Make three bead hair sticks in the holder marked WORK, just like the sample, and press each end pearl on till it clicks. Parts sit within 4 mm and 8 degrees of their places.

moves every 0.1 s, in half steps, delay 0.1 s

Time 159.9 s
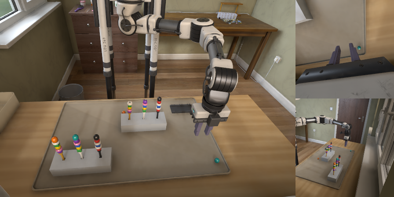C539 R554625349498600500599502513028e558561440

R565544447e465524444
R553540455
R534534470
R518528484
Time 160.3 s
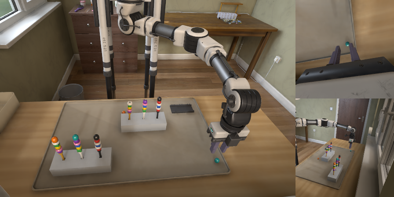C539 R567634339497600500599502513028e550567427

R508514492
hold
hold
hold
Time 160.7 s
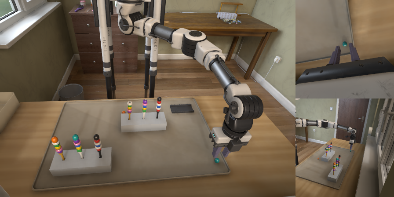C539 R569637337498600500599502513028e548570424

hold
R500516498
R500532496
R500538498
R500530498
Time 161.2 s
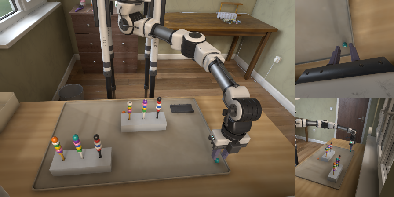C539 R568640337498600500599502513028e548572424

R500518500
R500508500
hold
hold
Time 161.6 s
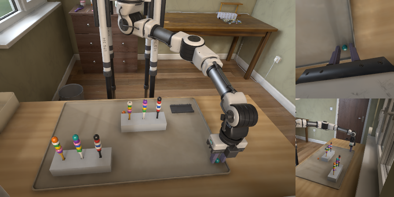C539 R568645337498600499599502513028e547574423

R500500500500500500472
hold
hold
hold
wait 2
